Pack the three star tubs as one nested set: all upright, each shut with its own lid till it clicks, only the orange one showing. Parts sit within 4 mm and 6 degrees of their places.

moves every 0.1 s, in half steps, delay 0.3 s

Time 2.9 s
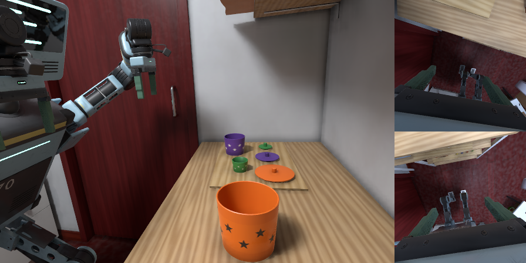C515 R408529360500600500484500401110e392498289 L454519446500600500484500401110e418500505

hold
B504501498
B514502494
B528504488
B541507482
B551508477
B557509474
B560509473
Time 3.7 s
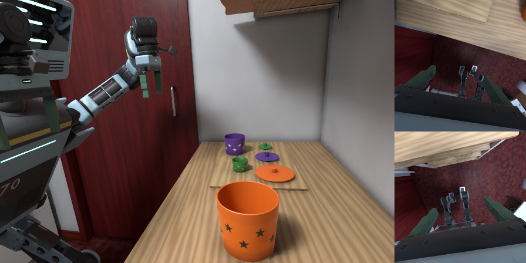C515 R414529358501600500481501402110e395498288 L463519443500600500482500402110e425500504

B560509474
B556509475
B548508478
B538506483
B525504489
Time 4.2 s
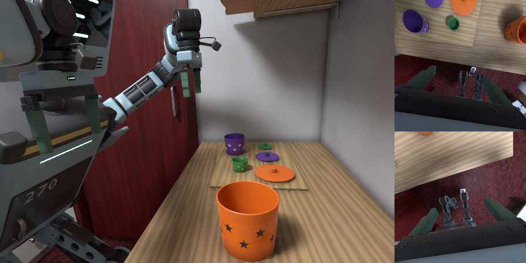C515 R442529349500600500472501404110e415498281 L499519429500600500472500404110e465500493

B511502495
hold
hold
hold
hold
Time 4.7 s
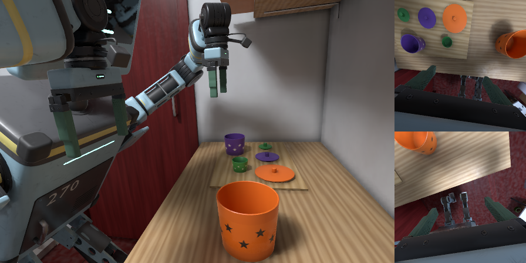C515 R455529343500600501468500405110e426498276 L515520420499600500468500405110e489500485

hold
hold
hold
L515516519500496500460
L531532540500490500460
L547546557500484500460
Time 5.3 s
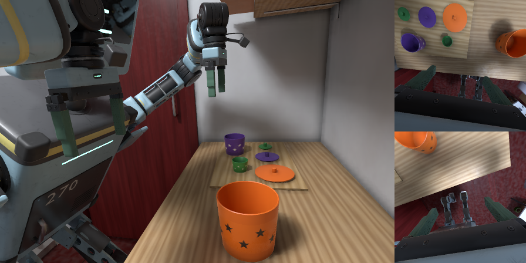C515 R454529344500600500468500405110e426498276 L514519421500600500468500405110e488500485

L554552566500482500460
L558556569500480500460e493536542
L558556569500480500472e490532539
L557554571500478500500e491532535
L558556569500478500500e493532529
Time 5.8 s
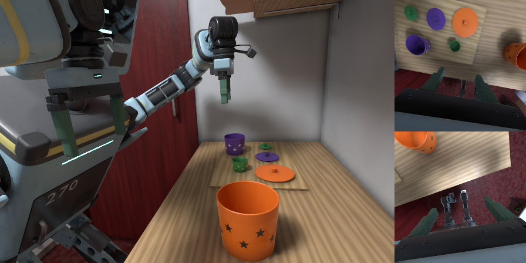C515 R454529344500600500468501405110e426498276 L523528432500600500478500402064e488507493

L558556569501480498500
L558556569501480498500
L556554568500480500500
L556556568500480500500
L557556571501478498500
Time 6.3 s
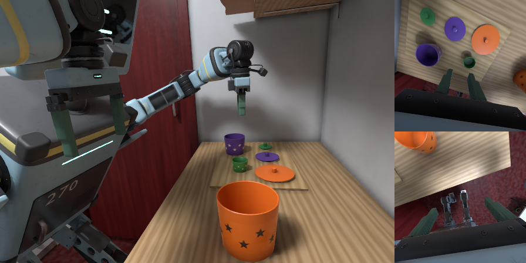C515 R454529344500600500468501405110e426498276 L539544451500600500497500400036e486516501

L559556570501478498500
L558556569500480500500e508516494
L558556569500480500500e511510487
L558556569501480498500
L557554565501480498500
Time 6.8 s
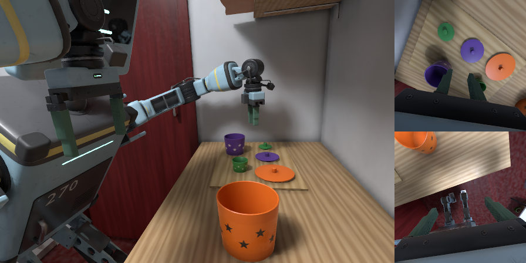C515 R454529344500600500468501405110e426498276 L554559471500600500517500402036e487523503

L549546556501484498500
L537534541501488498500
L522518522
L509504505
hold
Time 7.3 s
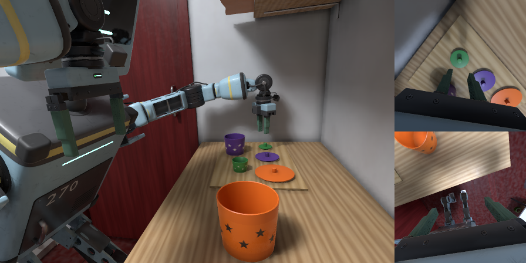C515 R454529344500600500468500405110e426498277 L569574489500600500535500406036e492527497

hold
L500500500
hold
hold
L498528493
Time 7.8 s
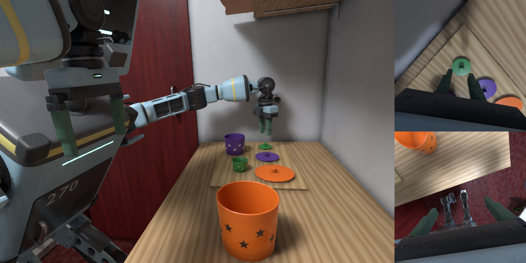C515 R454529344500600500468500405110e426498277 L572576492500600500537500407036e494529494

L496556486
L497562491
L499548496
L500528500
L500510500
hold
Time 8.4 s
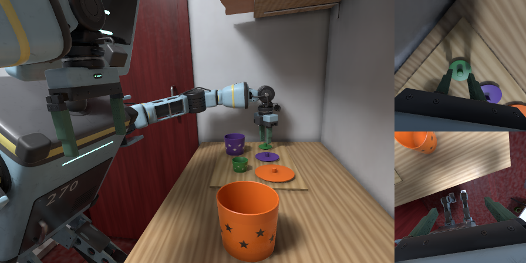C515 R454529344500600500468500405110e426499276 L571586490500600500537500407036e493532496

L500500500500498500464
hold
hold
hold
hold
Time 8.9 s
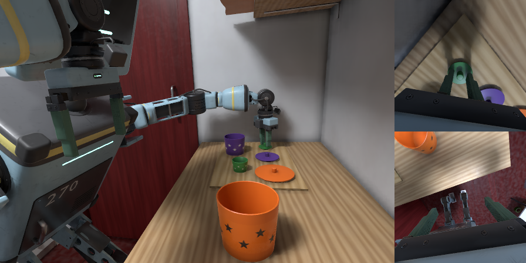C515 R454529344500600500468500405110e426499276 L571589490500600500538500407022e493534497

hold
L497470497
L494440494
L483414486
L472406476
L461406464
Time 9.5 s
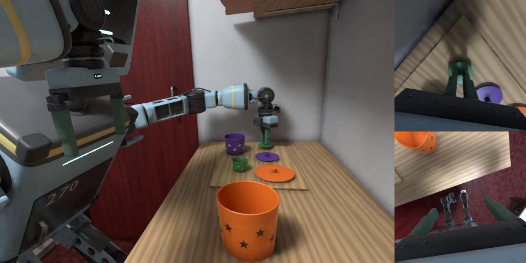C515 R454529344500600500468500405110e426499276 L571585490500600500538500407014e493533497

L452416455
L442430446e476468524
L432446436499502502500
L426468430
L423492427499500502500
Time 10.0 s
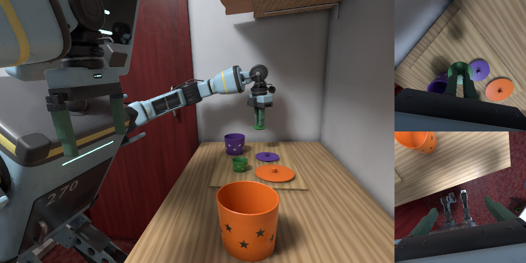C515 R454529344500600500468500405110e426499277 L561561481501600500538500407014e489524501

L425518427
L426538430
L431558434
L439568442
L452564455e498516506
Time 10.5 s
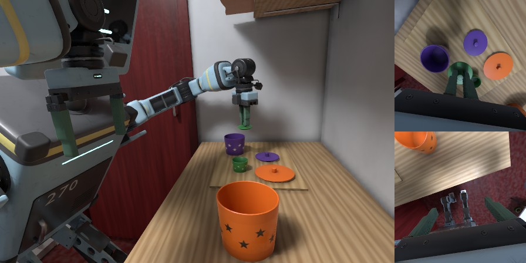C515 R454529344500600500468501405110e426498276 L541557462501600501537500407014e483522508

L465554466e499510504
L481532481e500502500
L494512494e500500500
L501502498
hold
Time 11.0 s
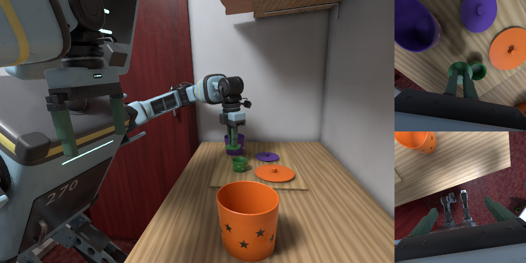C515 R454529344500600500468501405110e426498276 L528572449500600500537500407014e481527511

hold
hold
hold
L509504478
L519508454
L524514445
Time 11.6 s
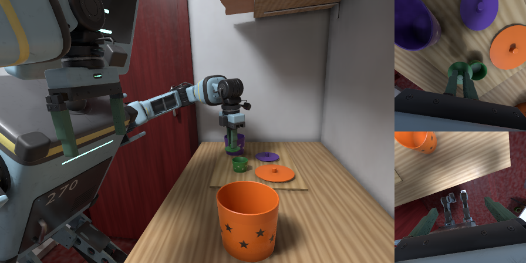C515 R454529344500600500468500405110e426498276 L528573449500600500537500407014e481527511

L522520452
L513522473
L505520491
L500518500
L500516500
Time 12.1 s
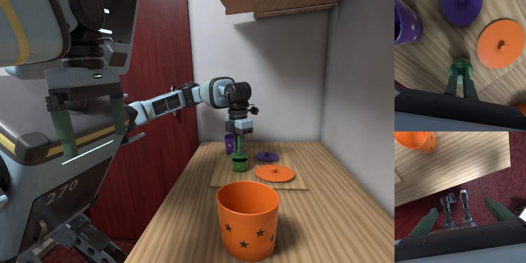C515 R454529344500600500468500405110e426498276 L533577438500600500537500407014e488526503

L500510500
hold
hold
L500508500
L500512500
L500514500
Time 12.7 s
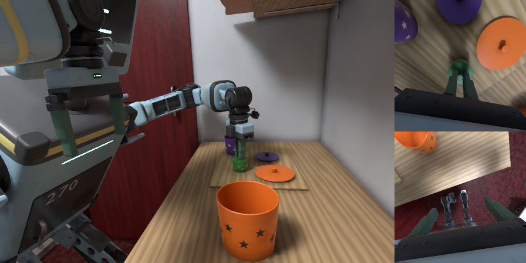C515 R454529344500600500468501405110e426498276 L533580437500600500537500407014e489527502

L500516500
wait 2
L500502500
L499486502
L501456511
L501430523
L502422540e479474519
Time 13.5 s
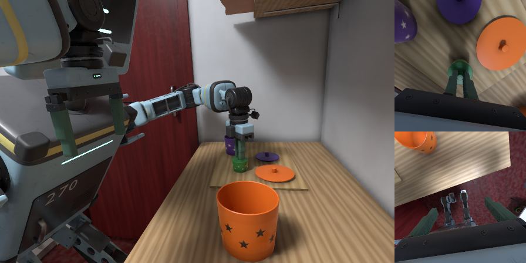C515 R454529344500600500468501405110e426498276 L533580437500600500537500407014e489528502

L502424558e476478524
L504430573e472486529
L501440580e472490529
L503454587
L504468592
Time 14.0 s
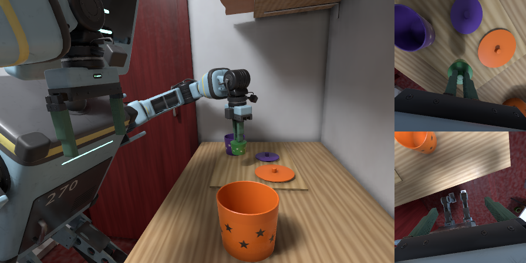C515 R454529344500600500468501405110e426498276 L534563446500600499537499407014e485523506

L506490599
L505508596
L504520579
L503522556
L501514530
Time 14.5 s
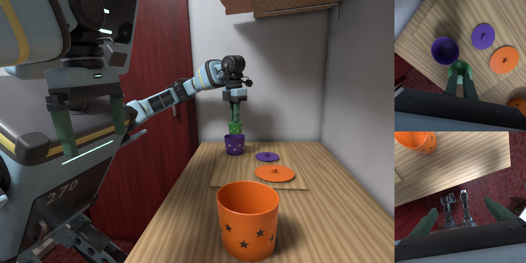C515 R454529344500600500468501405110e426498276 L534553470500600499537499407014e476524515

hold
L500500500
hold
hold
hold
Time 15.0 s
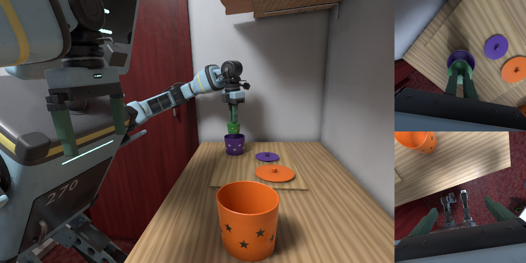C515 R454529344500600500468501405110e426498276 L535557483500600500537500407014e471528520

hold
L501520498
L503544497
L503564499
L501574498
L501572498
L500560500
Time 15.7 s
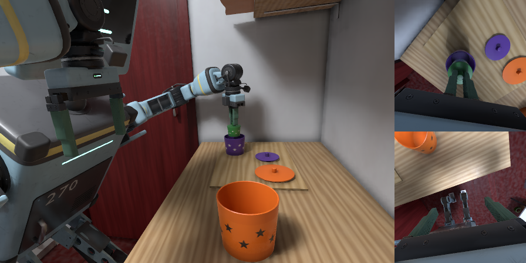C515 R454529344500600500468500405110e426498276 L535561483500600500537500407014e471530520

L500540500
L500524500e496500501
L500512500e496494501
hold
hold
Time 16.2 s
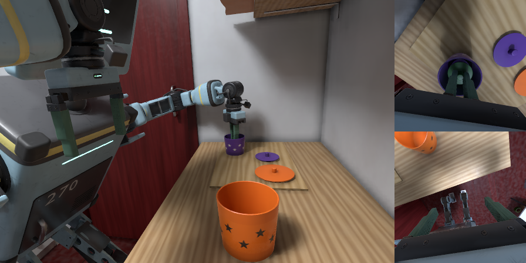C515 R454529344500600500468500405110e426498276 L535578483500600500537500407014e469534522

hold
L500504500500500500518
hold
hold
hold
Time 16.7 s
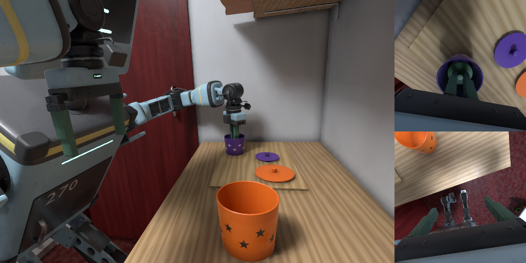C515 R454529344500600500468501405110e426498276 L535579483500600500537500407014e469533522

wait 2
L500478500500500500504
L503458497
L519454485
L539462471
L558468456
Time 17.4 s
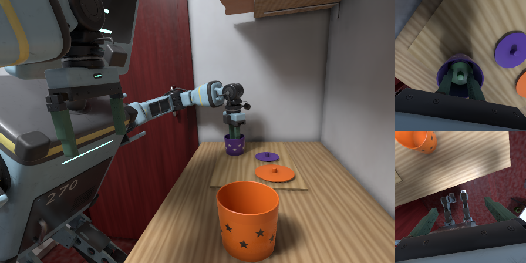C515 R454529344500600500468500405110e426498276 L535578483500600500537500407036e469533522

L572476447
L578486441
L576498440e561476423
L570518445
L561538455
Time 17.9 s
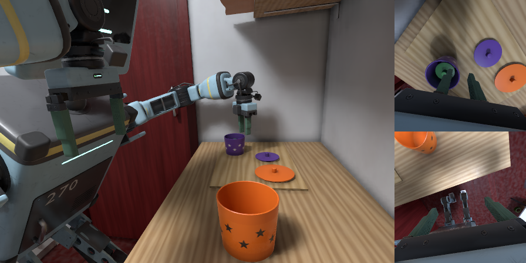C515 R454529344500600500468500405110e426498276 L547568474500600500537500407036e481527511

L541552471
L519552487
L505532497
L503512499
hold
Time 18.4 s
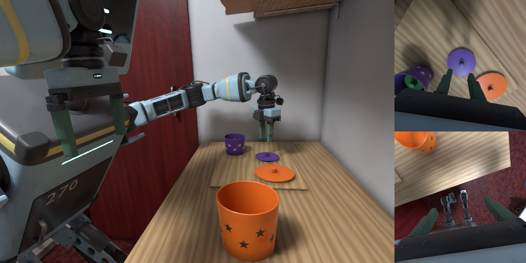C515 R454529344500600500468500405110e426498276 L564574460500600500537500407036e494526494

L500500500
hold
hold
hold
L497524501
L497546503
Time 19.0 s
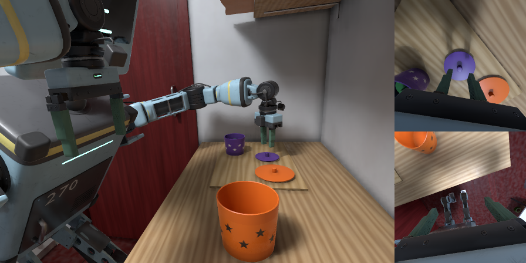C515 R454529344500600500468500405110e426498276 L565578460500600500537500407036e494528494

L499550504
L499540502
L498524499
hold
hold
